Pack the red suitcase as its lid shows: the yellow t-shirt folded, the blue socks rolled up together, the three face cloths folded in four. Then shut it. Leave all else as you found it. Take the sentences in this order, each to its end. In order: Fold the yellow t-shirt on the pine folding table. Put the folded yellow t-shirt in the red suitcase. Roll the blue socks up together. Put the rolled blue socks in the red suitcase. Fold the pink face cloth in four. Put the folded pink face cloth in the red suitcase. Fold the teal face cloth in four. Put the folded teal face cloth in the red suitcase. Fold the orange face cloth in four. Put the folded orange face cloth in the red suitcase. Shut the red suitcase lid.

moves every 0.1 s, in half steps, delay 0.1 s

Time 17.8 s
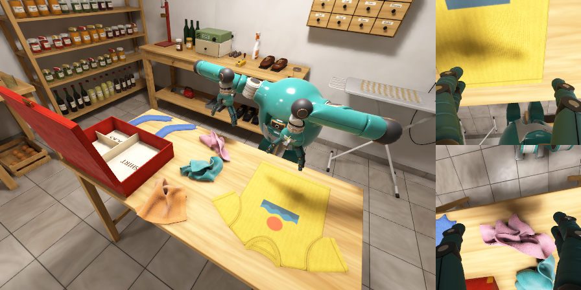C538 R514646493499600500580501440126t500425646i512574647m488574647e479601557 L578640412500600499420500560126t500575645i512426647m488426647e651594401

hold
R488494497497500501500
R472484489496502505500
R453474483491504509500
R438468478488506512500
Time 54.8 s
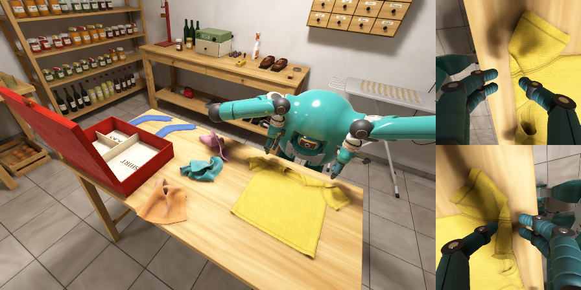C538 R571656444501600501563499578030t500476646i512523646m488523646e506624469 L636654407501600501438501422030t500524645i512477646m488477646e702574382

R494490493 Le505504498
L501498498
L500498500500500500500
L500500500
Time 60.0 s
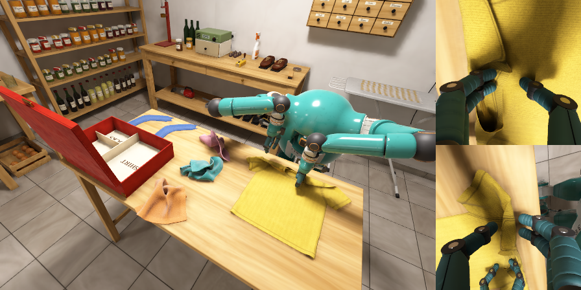C538 R570654443501600500564500577030t500476646i512523646m488523646e505618471 L602671409502600504450505413042t500529645i512470647m488470647e662588374

L504504506t500528496i500480498m500486499
L504502506500500500500t500517497i500497500m500500501
L504502506t500501500m500504501
L504502506t500481503i500511502m500509501
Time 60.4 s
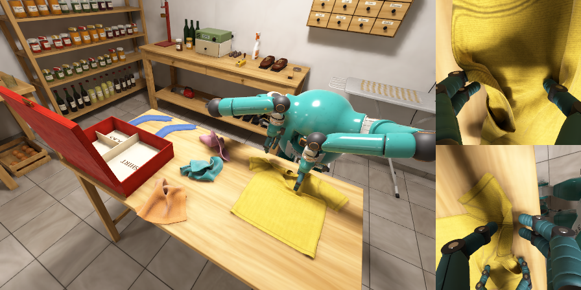C538 R570654443501600500564500577030t500476646i512523646m488523646e505618471 L602672410502600504450505413095t500561642i512449646m488451646e662588374

Lt500470502i500515501m500514500
L504502506t500466498i500520499m500519499
L506506507500500500500
L504504506t500483497i500514498m500514498
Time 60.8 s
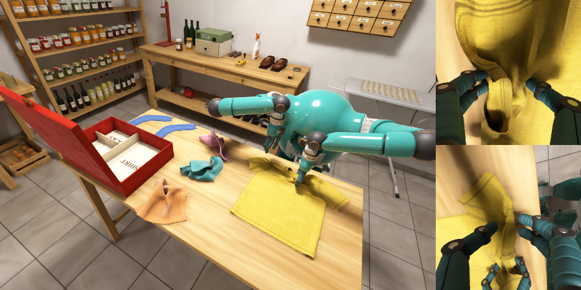C538 R570654443501600500564500577030t500476646i512523646m488523646e505618471 L603672412502600504450504413046t500529644i512467646m488467646e662587374

L504500506t500492500i500510499m500510499
L504500506t500497501i500506500m500506500
L504502506
L502504505t500501502i500502501
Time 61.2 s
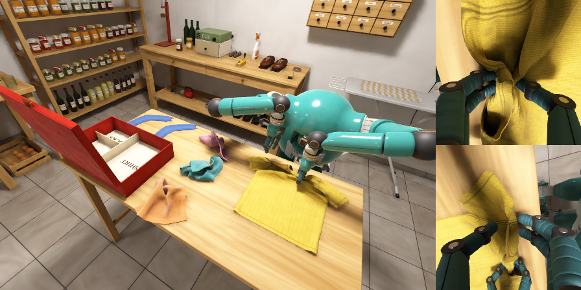C538 R570654443501600500564500577030t500476646i512523646m488523646e505618471 L604672413502600504450504413025t500520643i512477645m488478645e662587374

L504504506i500500501
L506504507500500500500t500502502m500500501
L506504507
L506504507500500500500
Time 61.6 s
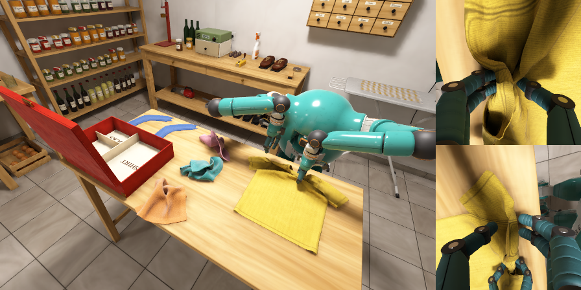C538 R570654443501600500564500577030t500476646i512523646m488523646e505618471 L604672414501600503450503413027t500522645i512478646m488478646e662587374

L504506506
hold
hold
hold
L502496501500500500500t500494498i500504499m500504499
